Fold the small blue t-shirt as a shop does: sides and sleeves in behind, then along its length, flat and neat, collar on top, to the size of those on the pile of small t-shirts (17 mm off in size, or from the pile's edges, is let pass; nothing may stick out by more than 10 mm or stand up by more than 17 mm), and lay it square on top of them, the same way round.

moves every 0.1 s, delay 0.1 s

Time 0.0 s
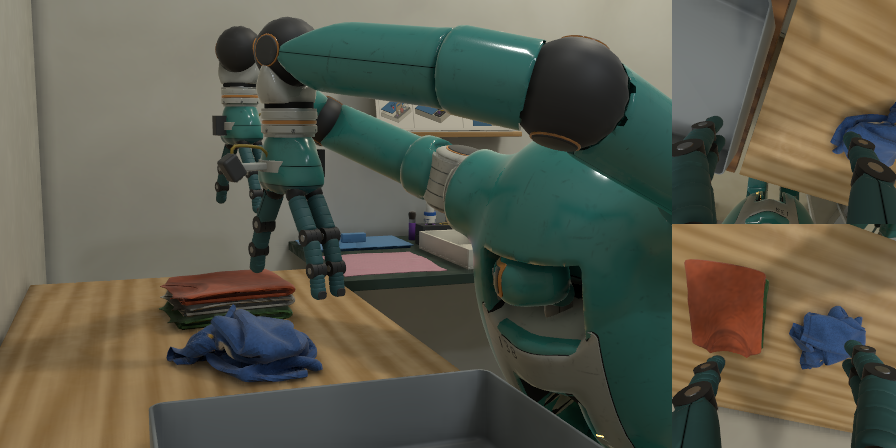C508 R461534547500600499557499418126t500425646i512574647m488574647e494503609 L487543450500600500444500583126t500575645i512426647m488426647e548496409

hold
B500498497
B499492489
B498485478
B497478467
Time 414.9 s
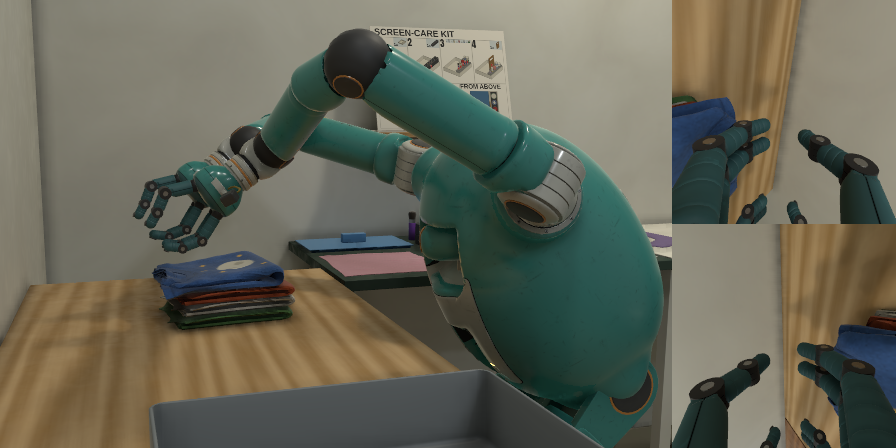C508 R415548583428558463555581520029t500476646i512522647m488523646e477508676 L429549553423559475447419475030t500524646i512477647m488477647e507483509

hold
B499500500
B492500500
B478499500
B463499499
B451499499
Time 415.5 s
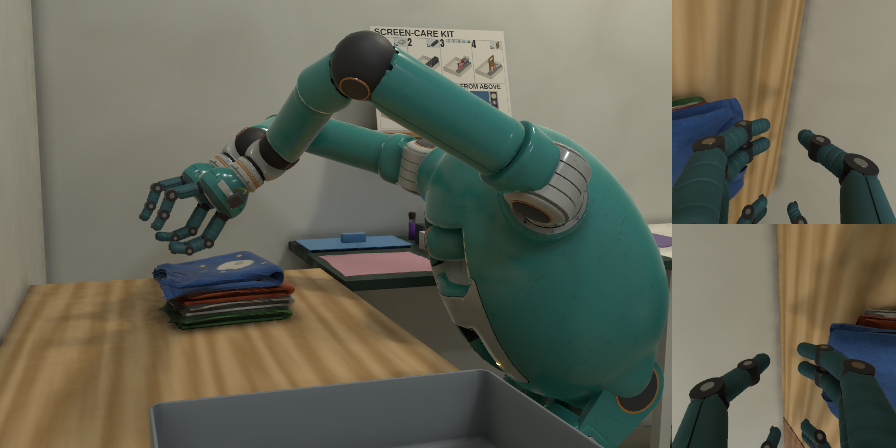C508 R422549585428559463556581520029t500476646i512522647m488523646e485508679 L436549555423559475446420475030t500524646i512477647m488477647e515483511

R504497501 B443498499
B440498499
B443498499
B451498500
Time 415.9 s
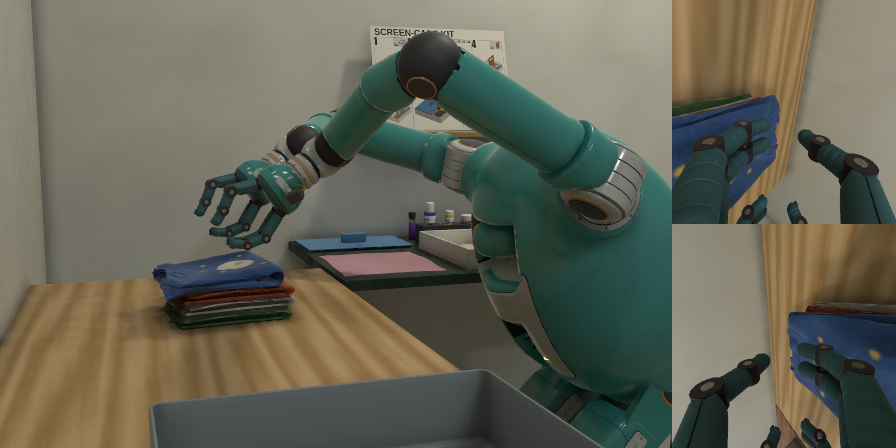C508 R447548593427558464555581520029t500476646i512522647m488523646e509508686 L461548563423559475447419475030t500524646i512477647m488477647e538483518

B462499500
B476500500
L497502499
hold
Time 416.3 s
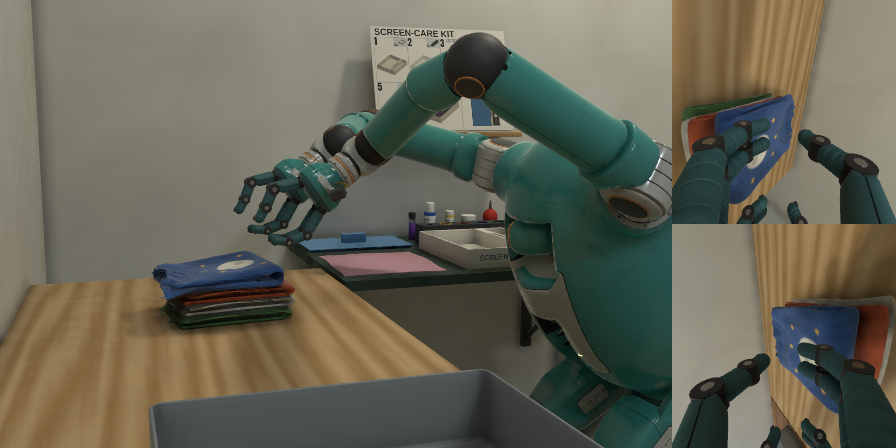C508 R459548597427558463555581520029t500476646i512522647m488523646e520508690 L472548567423558475447419475030t500524646i512477647m488477647e549483522

hold
hold
hold
hold
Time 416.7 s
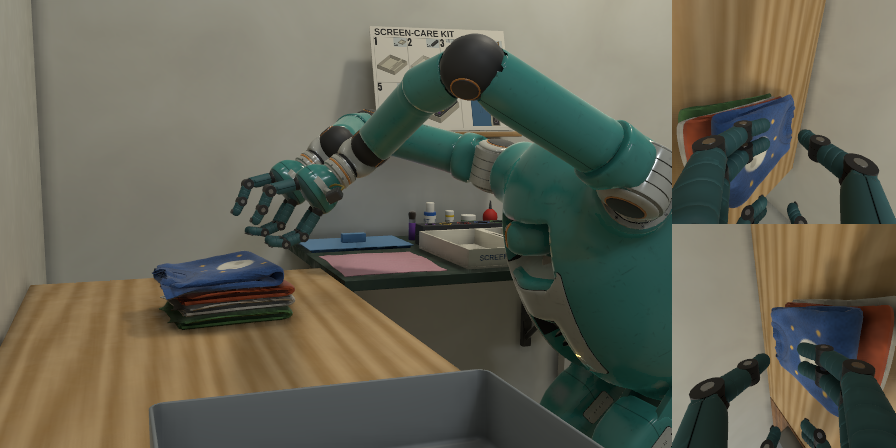C508 R457548596427558464555581520029t500476646i512522647m488523646e519508689 L471549566423559475447419475030t500524646i512477647m488477647e549483522

hold
R499501501 L499501501
R499505504 L499505504
R499510507501500499500 L499510507501500499500
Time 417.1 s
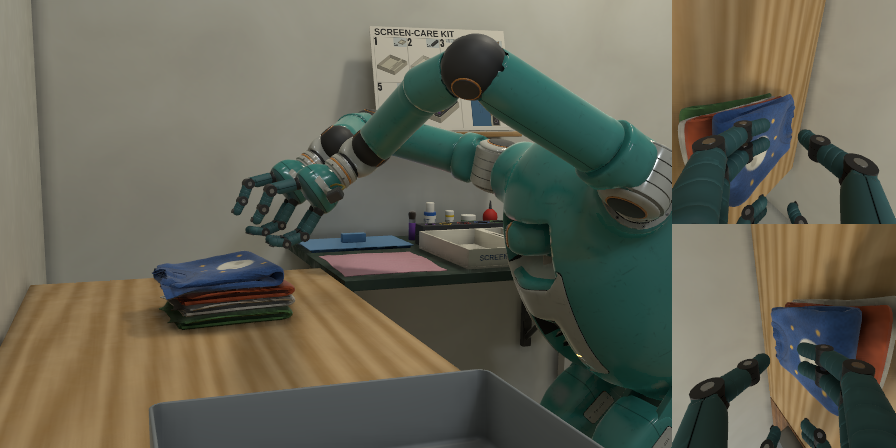C508 R457549597427558464555581520029t500476646i512522647m488523646e519508690 L471549567423559475447419475030t500524646i512477647m488477647e548484522

R498513508501500498500 L499513508501500498500
R498513507 L498512507
R498512505500500498500 L499512506500500499500
R499511504 L499511504500500499500
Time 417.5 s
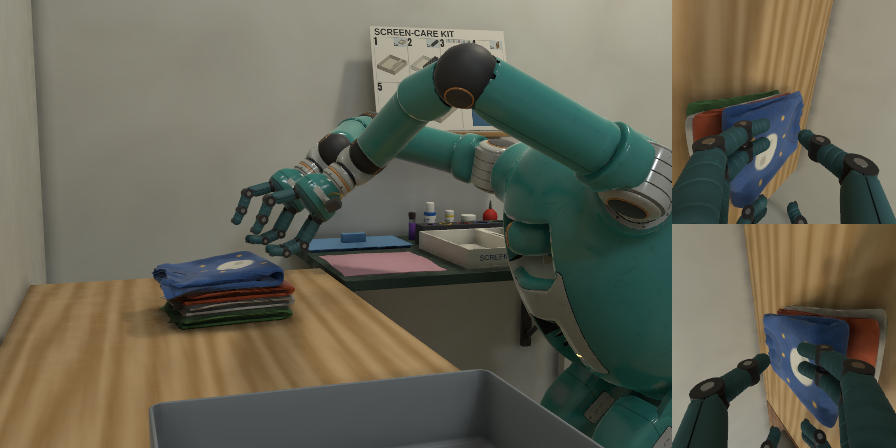C508 R456554600429560464557579520029t500476646i512522647m488523646e520510692 L470555570424561475445421474030t500524646i512477647m488477647e546487525

R499511502501500499500 L499510501501500499500
R499511500 L499511500
R499510499 L499511499
R499510499 L499511500
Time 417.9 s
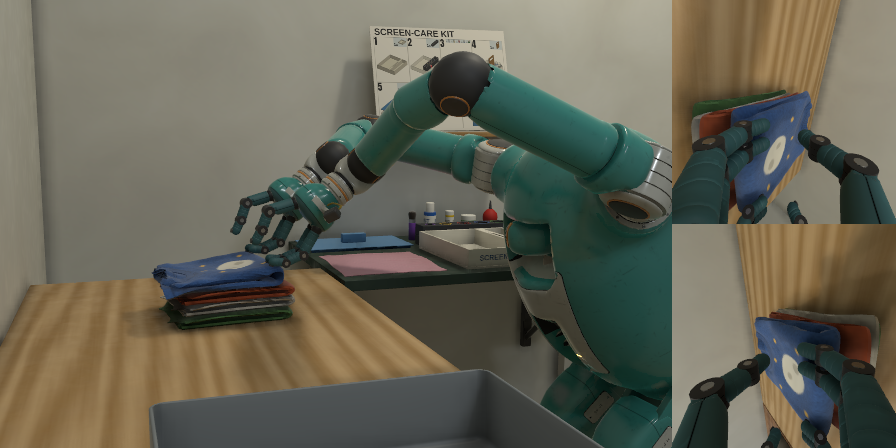C508 R456559600429561465558579521029t500476646i512522647m488523646e520512691 L470559570425562476444421473030t500524646i512477647m488477647e545490525

R499510499 L499509500
R499508499 L499508500
R499507500 L499507499e499501503
R500506500 L500506499
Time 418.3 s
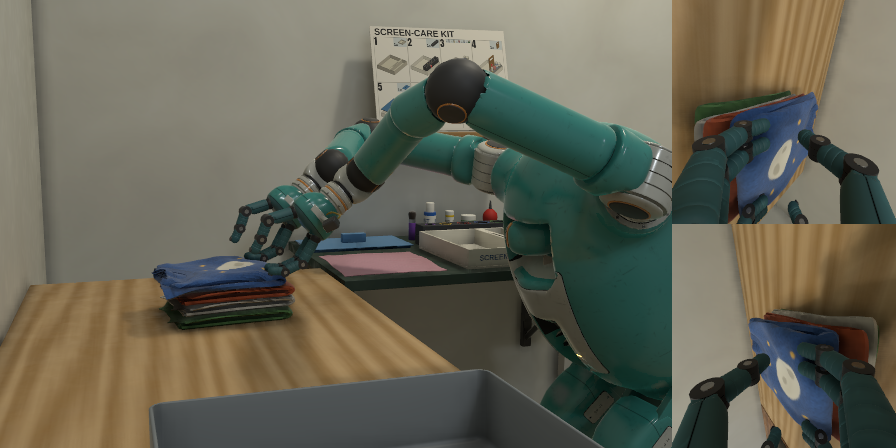C508 R455563600430561465558579521029t500476646i512522647m488523646e519514691 L469563570425562476444421473030t500524646i512477647m488477647e544492526

R500505501 L500505500
R500505500 L500506500
R500505500i500501500 L499504500
R500505500 L500503500
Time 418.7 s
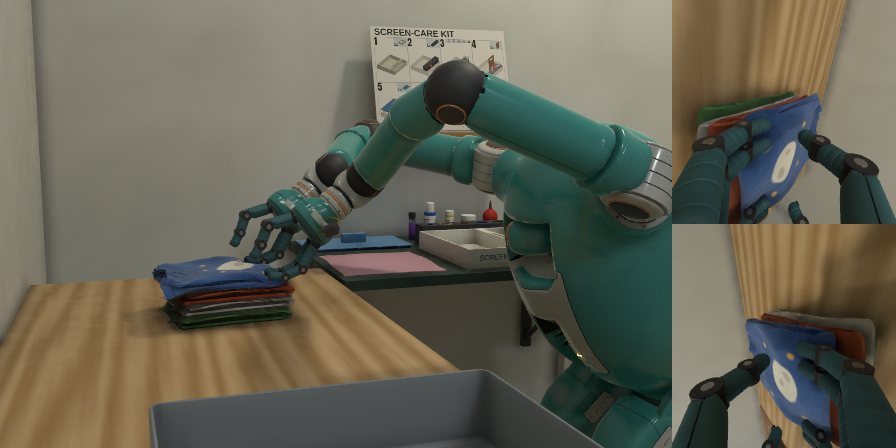C508 R456564600429561465558579521028t500476646i512521646m488522646e519514691 L469565570425561476444421473029t500524646i512477647m488478646e543492526

Ri500502500 L500503500m500498500
Rm500503501
Ri500504501 Lm500497501
Rm500504501 Lm500496501
hold
Ri500505501m500504501 Lm500495501
Li500498500
Ri500505501m500505501 Lm500495502
hold
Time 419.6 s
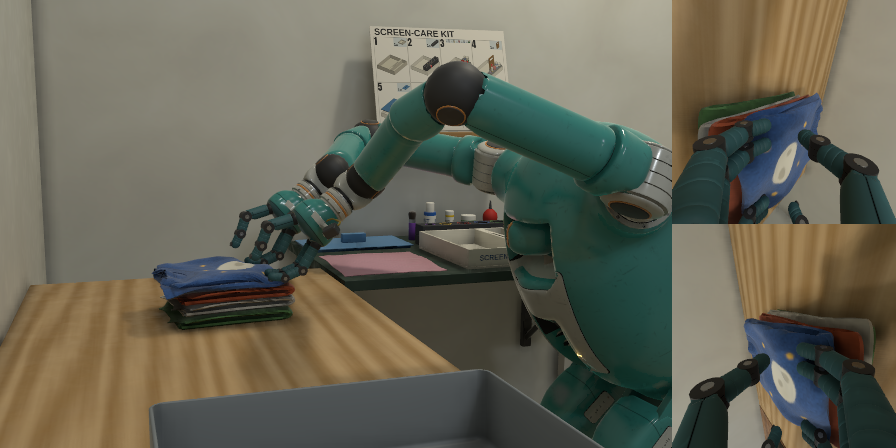C508 R456564600430561464558579521029t500476646i512522647m488523647e519515691 L469565570425561476444421473029t500524646i512477646m488478647e543493526

Ri500505501m500505501 Lm500495502
Li500498501m500495501
Ri500505501 L499503500
R499504500 L499504500i500498501m500494501
hold
Li500497501
R500504501 L500504500
Li500497500
R500504501i500505501m500504501 L501503500m500493501
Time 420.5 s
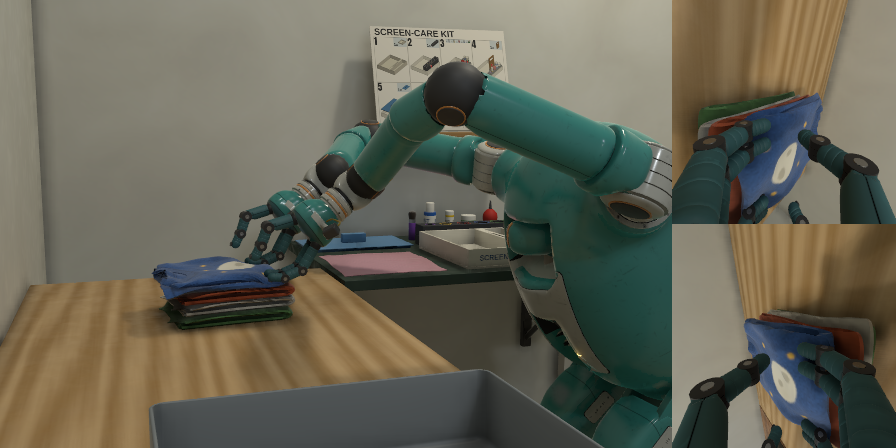C508 R456565600430561464558579521030t500476646i512523647m488523647e519515691 L470565570425561476444421473029t500524646i512478647m488478647e543493526

R501504501 L501503500
R502503502 L502503501
R502503502m500504501 L502503502i500496501
R503503502 L503503502m500492501
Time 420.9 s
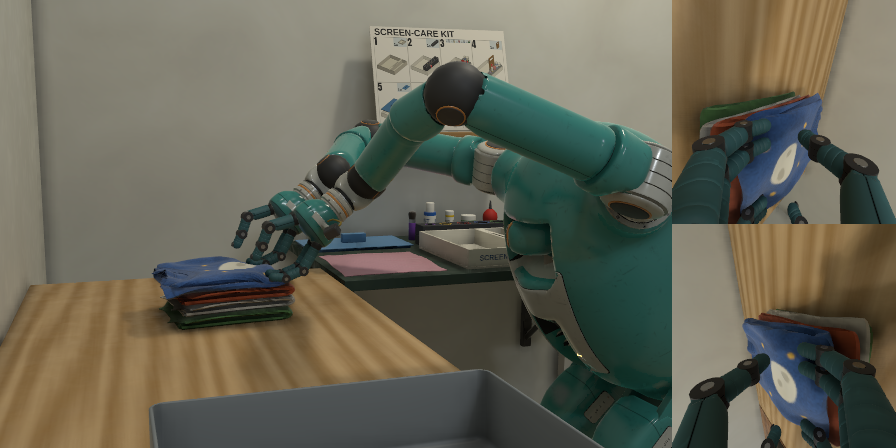C508 R457565600430561464558579521030t500476646i512523647m488523647e519515691 L470565570425561476444421473029t500524646i512478646m488478646e543493526

R504503503 L503503502
R504503503 L504503502
R505503503 L505503503
R505502503 L505502503i500496501
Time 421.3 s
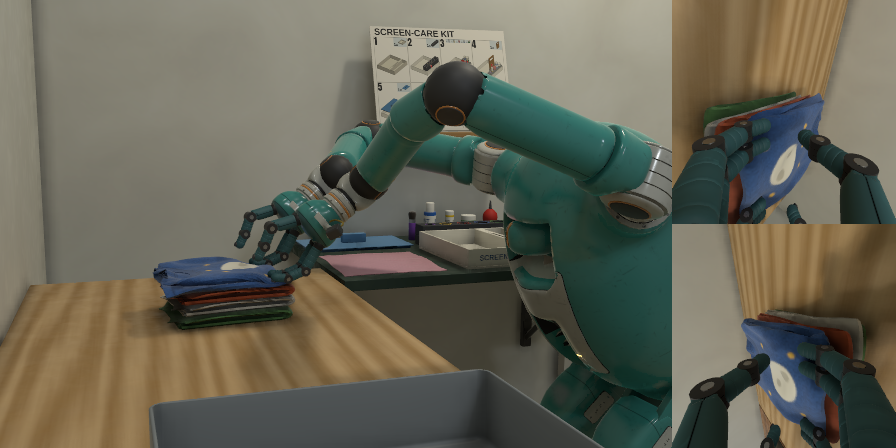C508 R458565601429561464558579521030t500476646i512523647m488523647e520515693 L471565571425561476445421473029t500524646i512478646m488478646e543493527

R506502503m500503500 L505502504
R506502503i500505501 L505502504m500492502
Ri500505501 L504502503i500496501
hold
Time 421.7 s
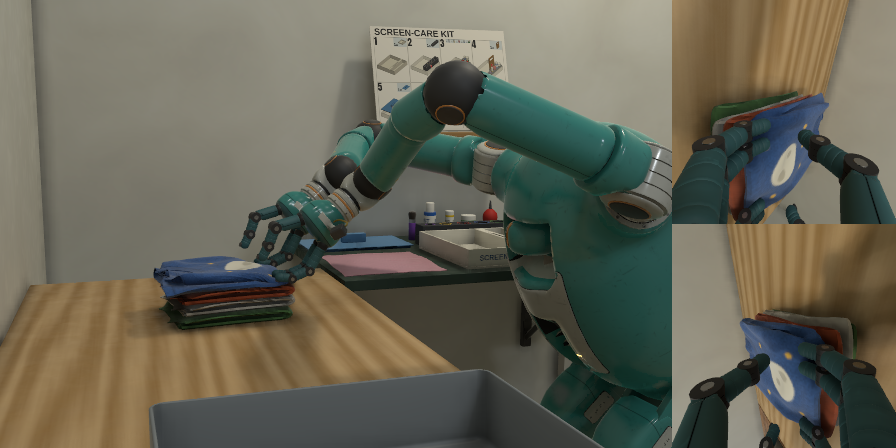C508 R460565602429561464558579521030t500476646i512524647m488524647e521515694 L473565572425561476445421473030t500524646i512477646m488477647e543492527

Li500496501
hold
hold
Ri500504501m500502501 Lm500494501
hold
Ri500503501
Ri500503500
Rm500502500
hold
Ri500503501
hold
Rm500502501
Ri500502501 Lm500495501
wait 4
R499501500m500502500 L500502501
R497501499 L499502500
R496501498i500502500 L498502500
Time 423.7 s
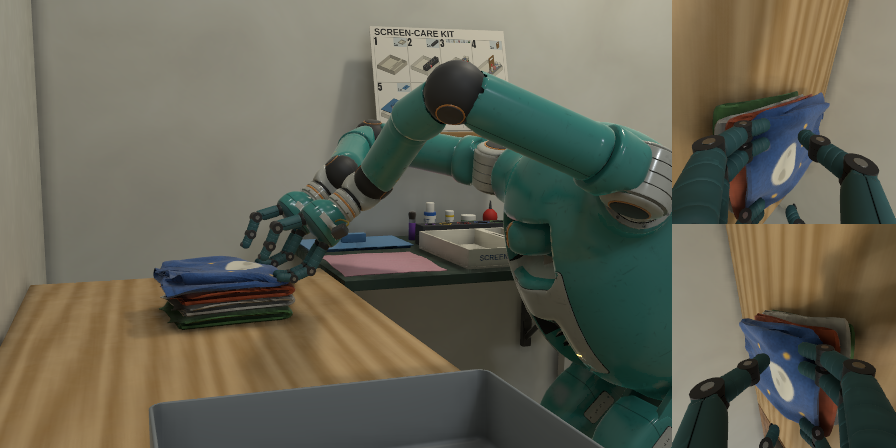C508 R460565602429561465558579521030t500476646i512523647m488523647e520515694 L473565572425561476444421473030t500524646i512477647m488477647e543492527

R496501498 L497502499
R496501499m500501500 L496502499
R495501498 L496502499
R495501498 L496502498m500496501
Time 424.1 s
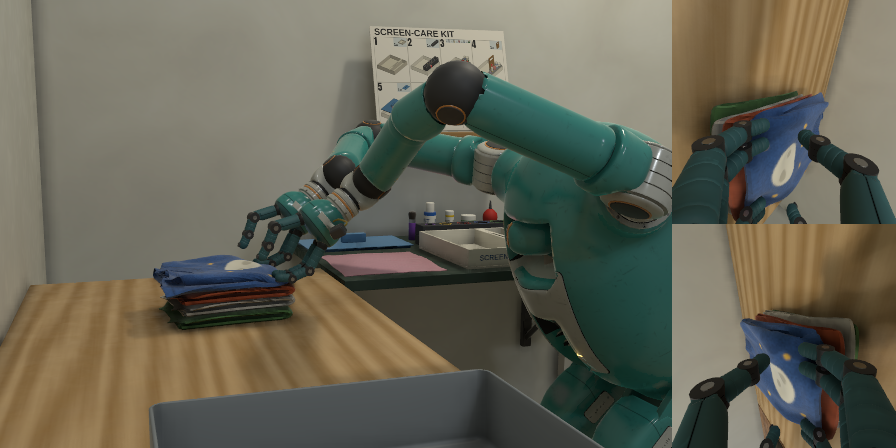C508 R459565602430562465558579521031t500476646i512524647m488524647e520515693 L472565571425562476444421473031t500524646i512476647m488476647e543493527

R495501498 L496503498
R495501498 L495503498i500498500m500497501
R495501498 L495502498
R495501498m500500501 L495502498
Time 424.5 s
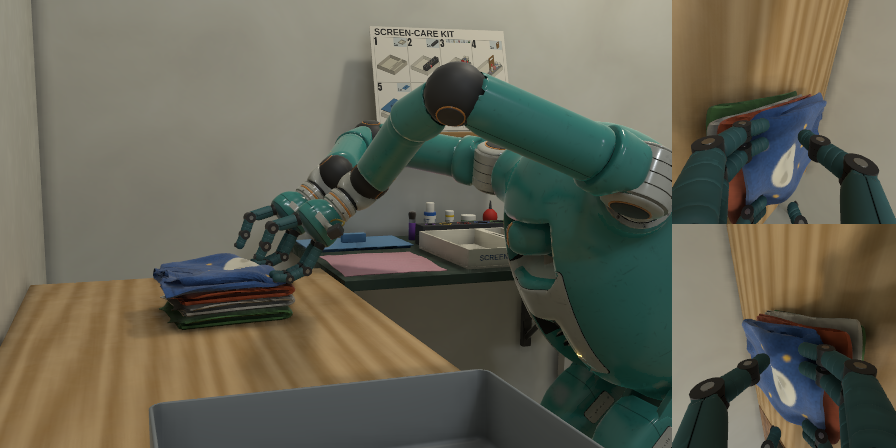C508 R457565601430562465558579521031t500476646i512524647m488524647e519515692 L471565571425562476444422473031t500524646i512476647m488476647e543493526

R495501498 L495502497m500498501
R495501498 L496503497
R496501498i500501501 L496503498i500499501
R497501499m500500499 L497502498m500498501
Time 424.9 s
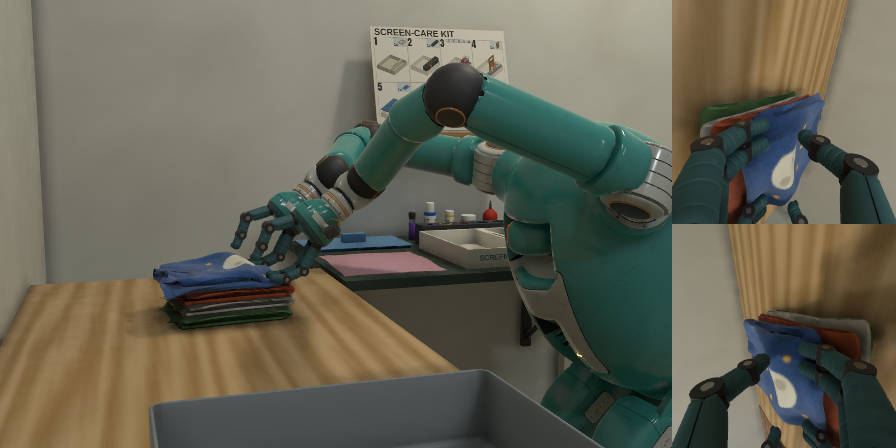C508 R456565600430562465558579521030t500476646i512524647m488523647e518515691 L470565570425562476444422473031t500524646i512476646m488476647e543493526

hold
Ri500501500 L498502499
hold
Ri500501500 Li500499500m500498500
hold
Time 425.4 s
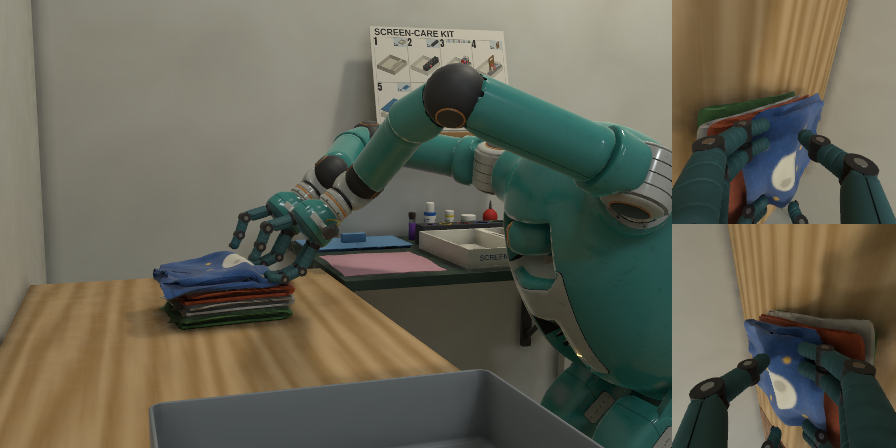C508 R455565600430561465558579521030t500476646i512523647m488523646e518515691 L469565570425562476444422473030t500524646i512477647m488477647e543494526

Rt500498500i500504500m500503501 Lt500503500i500496500m500496500
R499496500m500504501 L499497499m500495501
R500492500t500498500 L500493499t500502500m500495501
R500490500i500503500m500503500 L500491500i500496501e503493501
R501490500500500499500i500501500m500501500 L501490501500500499500i500499500m500498500e504491502
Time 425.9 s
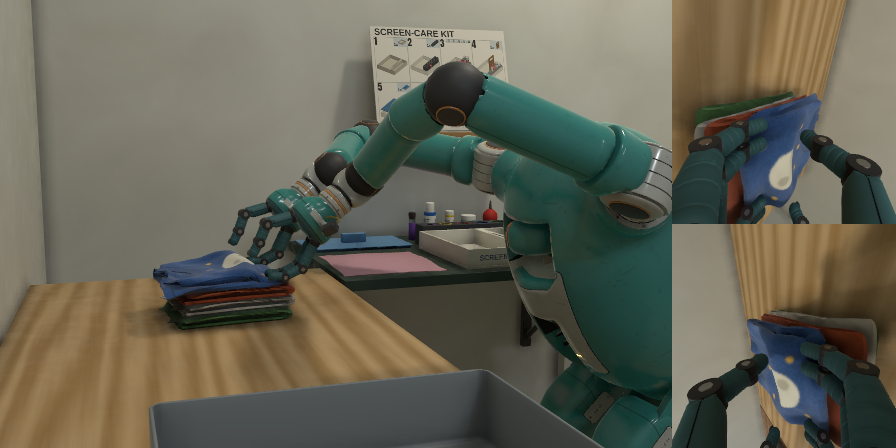C508 R455563600430562465558579521035t500474646i512526646m488526647e519514691 L469563570425562476444422473037t500527646i512473647m488472647e544492526

R501491500502500494500i500499500m500499500 L501490501502500494500i500501500m500501500
R501492500505500489500e499484493 L501491500504500489500
R502492499507499487500 L501492500505500486500i500502500m500502499
R503494500508499486500 L502493502505500485500m500502499
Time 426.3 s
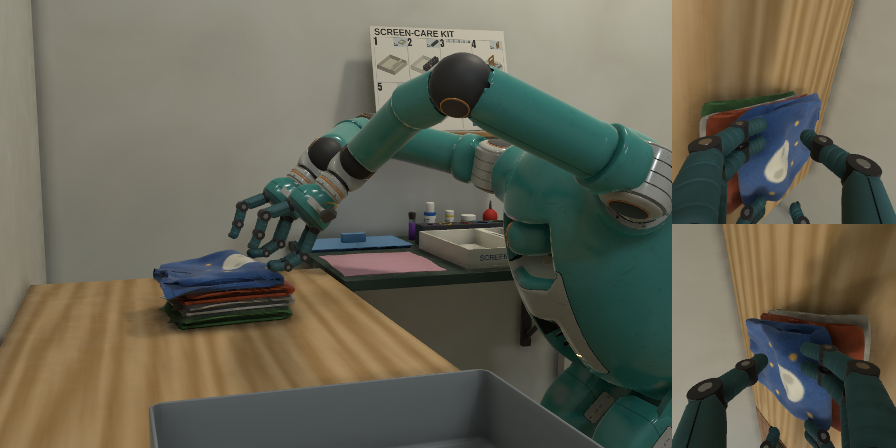C508 R456559600438572468568569526035t500474646i512526646m488526647e518509688 L470559570434572479434431470036t500527646i512474647m488473647e545489524

R503496500507500485500 L502495502505500485500
R502496500507500485500 L501496502505500485500
R502498499507500486500 L501498501505501486500
R501499500506500487500 L501499502505501486500
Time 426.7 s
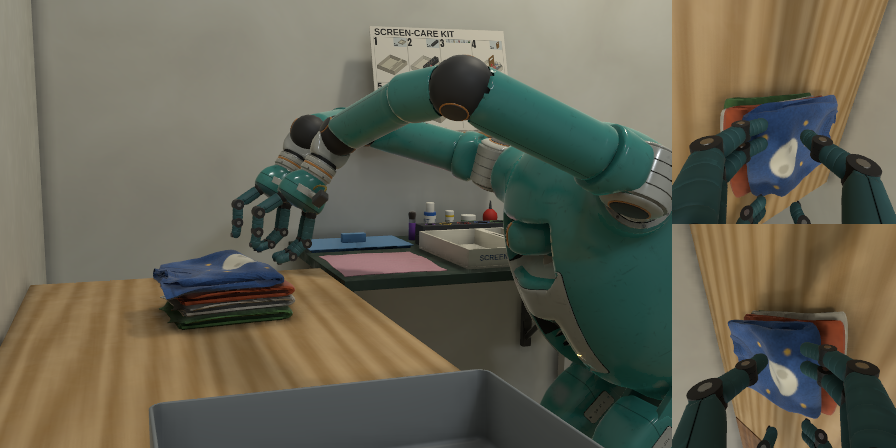C508 R457558600456586476581550532035t500474646i512526646m488526647e516506681 L471558571452586485421450466035t500527646i512475647m488474646e544491523

R500500500506500488500 L500500501505500487500
R500501500506499487500 L500501501505500487500
R500501500506499487500 L500501501505500487500
R500501500506500487500 L500502501505500487500
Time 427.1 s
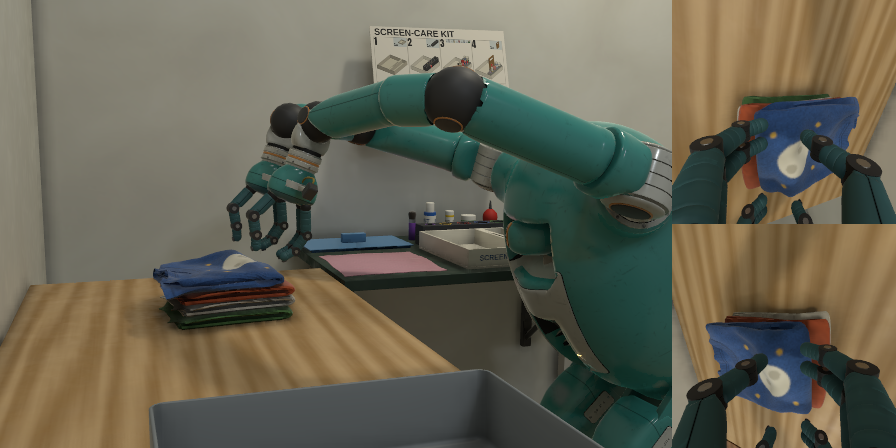C508 R458558601473595484588531536035t500474646i512526646m488526647e513505674 L472558572470595492412469463035t500527646i512475647m488474646e542496524

R500503500507500488500 L500503501505500487500
R500503499506500489500 L499504500504500488500
R500502499504500493500 L499503500502500492500
R500501500501500497500 L500501500501500497500
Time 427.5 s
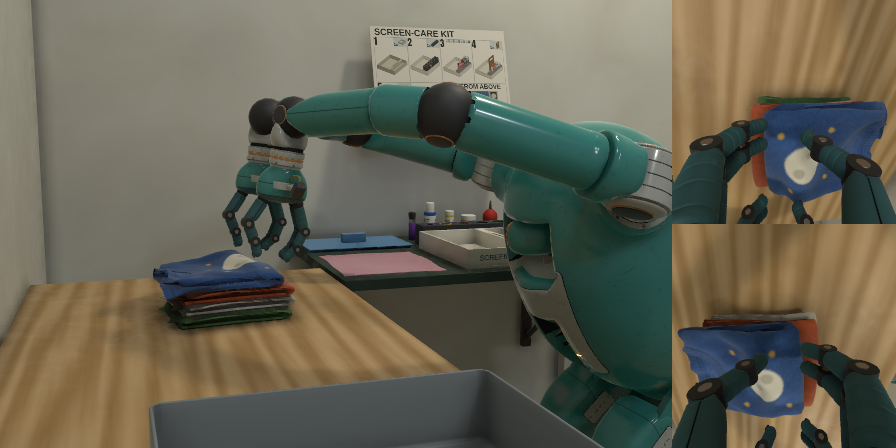C508 R458559600488599491591514538035t500474646i512526646m488526647e510506665 L472559572486599498409486462035t500527646i512475647m488474646e540501529

hold
hold
R502503501t500502500i500497500m500497500 L503503501500500500500t500497500i500502500m500503500
R504506502501500499500t500505499m500496499 L506506502500500499500t500495499i500504499
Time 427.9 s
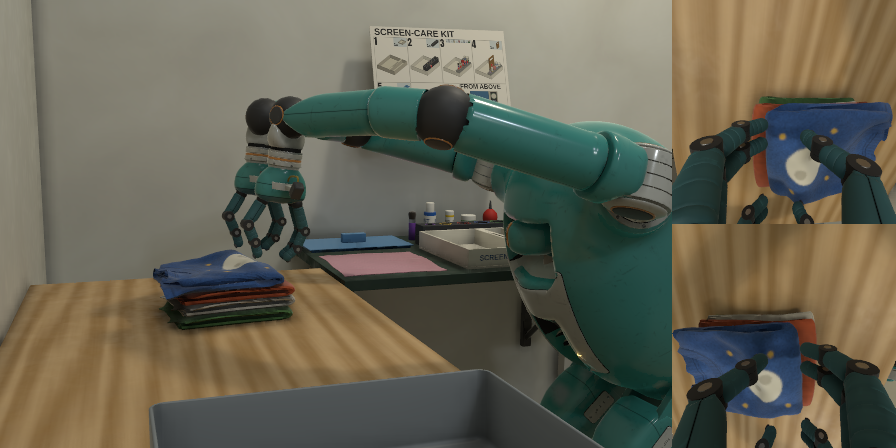C508 R459560601489599491592514538034t500474646i512525646m488525647e510506666 L472560573486599498409487462034t500526646i512475647m488475646e540501528

R505507502t500502500i500498500m500498500e501500503 L506508503t500498500i500502500m500502500
R505507502501500498500e500499500 L505507503501500499500
R503507502 L505507502501500498500
R502508501 L504508501501500498500
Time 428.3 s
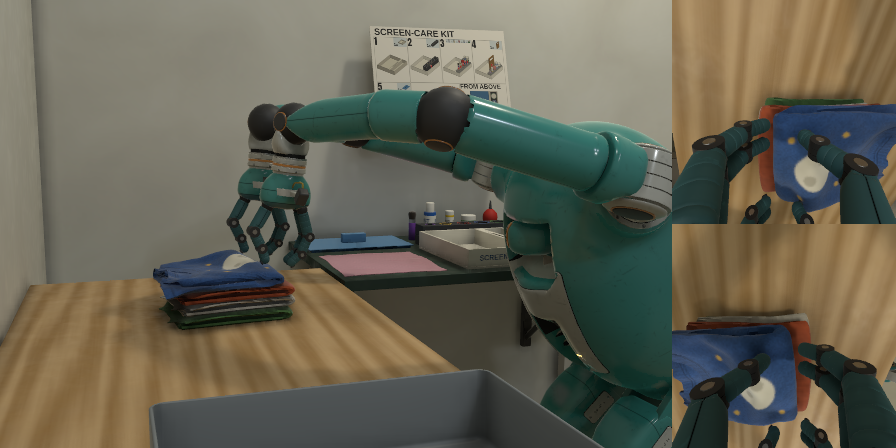C508 R461563602491599493592511538030t500476646i512523646m488523647e510506666 L475563574488599499408489462030t500524646i512477647m488477646e539502527

R501508500500500499500 L502508501
R501508500 L500509500
R501509500500500499500 L500509500500500499500
R501510500 L501509500
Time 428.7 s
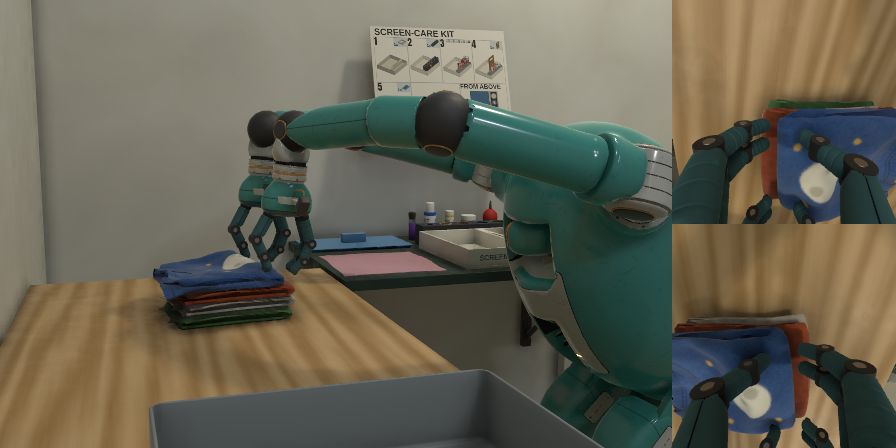C508 R461566602492599493592510538030t500476646i512523646m488523647e510508666 L475567574490599499408490462030t500524646i512477647m488477646e539504527

R500509500 L500509500
R500508500 L500508500
R500506500501500499500 L500506501
R500504500 L500505500
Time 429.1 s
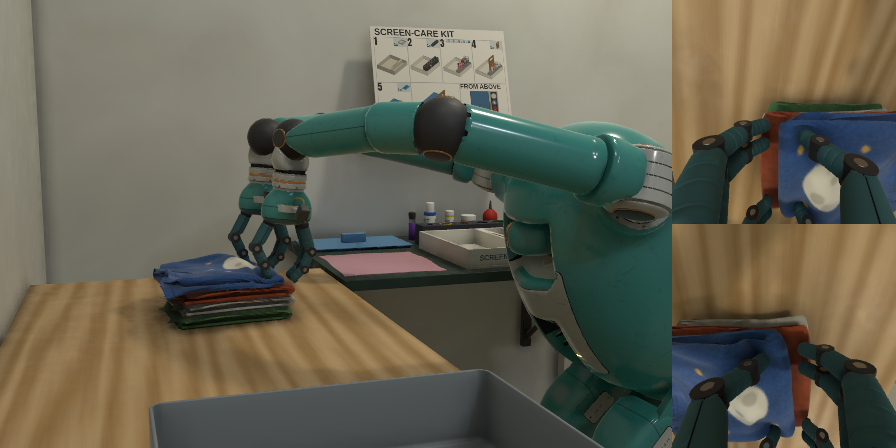C508 R461569602492599493592510538030t500476646i512523646m488523647e509510666 L475569574490599499408490462030t500524646i512477647m488477646e539505527

R500504500 L500504500501500499500
Rt500503500i500497500m500497500 Lt500498500i500503500m500503500
R499503500500500500500t500505499m500496499 L499503499500500499500t500496499i500504499
R498503500t500503500m500496500 L498503499499500500500t500497500i500503500
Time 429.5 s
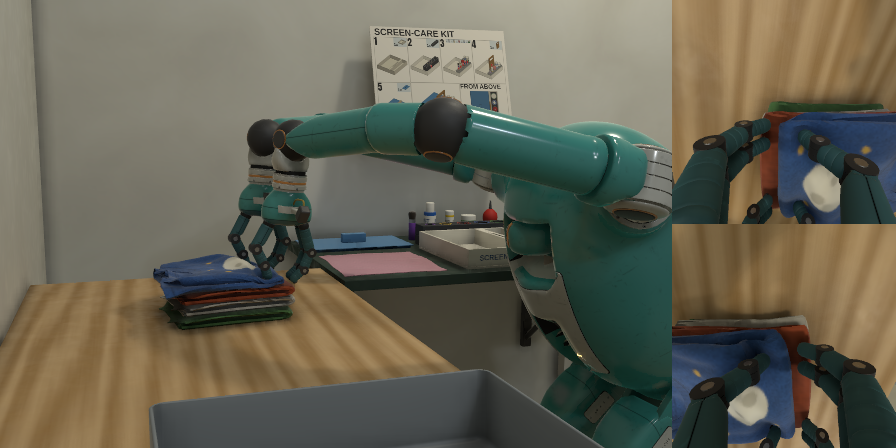C508 R461569601492599493592510538026t500477645i512521646m488521647e509510666 L475569574490599500408490462027t500523645i512479647m488479646e539506526

R498503500500500501500t500503499m500498499 L498503499499500501500t500498500i500502500
R498503500t500507498i500495499m500495499 L498503499t500494499i500505499m500505499
R498503499499500501500t500504500i500496500m500496500 L498503499500500501500t500497501i500504500m500504500
R497503499499500502500t500503501i500496501 L497503499499500502500t500497501i500504500m500504500
